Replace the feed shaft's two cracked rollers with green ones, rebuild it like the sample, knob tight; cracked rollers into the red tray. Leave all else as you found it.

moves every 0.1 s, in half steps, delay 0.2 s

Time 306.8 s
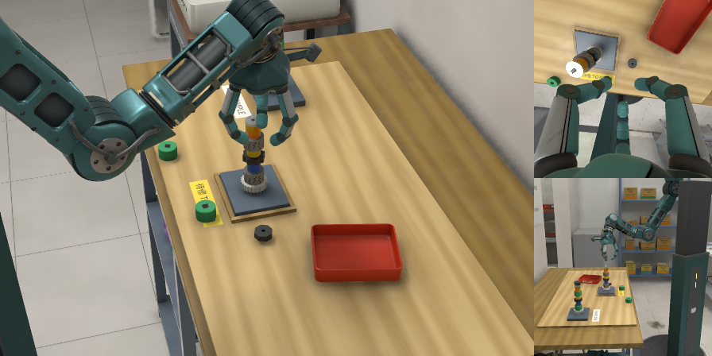C537 R498681526500600500492500400040t500472653i525514652m476514652e447650476

R489508561
R493540537
R498562518t500502500i499499500m501499500
R501568506t500505498i495497498m505497498
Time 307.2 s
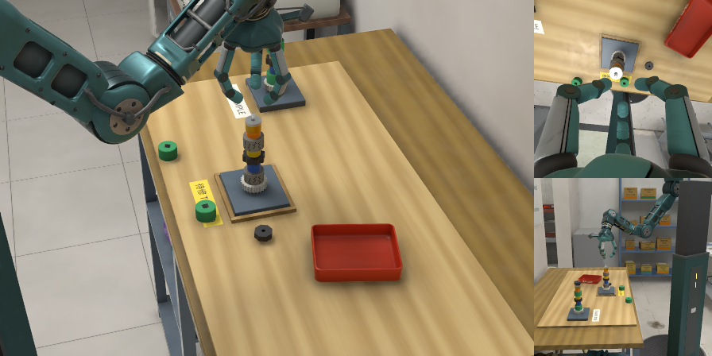C537 R495679541500600499492499400040t500472653i525514652m476514652e448647483

R500560500t500501500i499500500m501500500
R499544498i500500501
R500526500
R500510500
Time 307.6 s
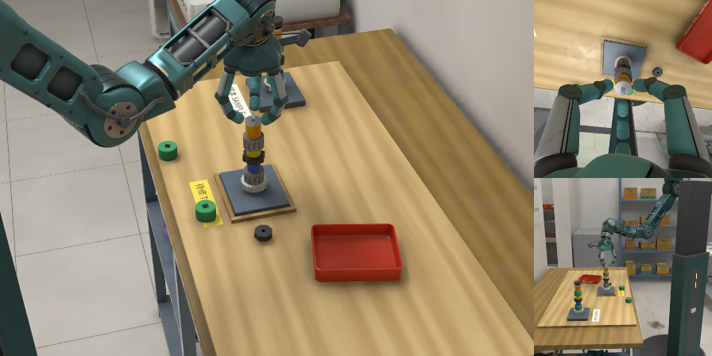C537 R495694543499600500492499400035t500474652i523513652m478513652e446649482

hold
hold
Rt500506500i495497500m504498501
Rm504498501
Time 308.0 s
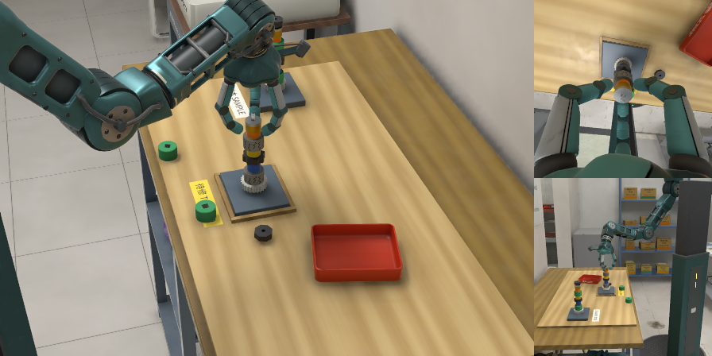C537 R495695543500600500492500400036t500474653i523513653m477513652e445649481

Rt500506500i495497500m505497500
Rt500506500i495497500m506497500
Rt500506500i495497500m506497500
Rt500500499i499499499m505497499
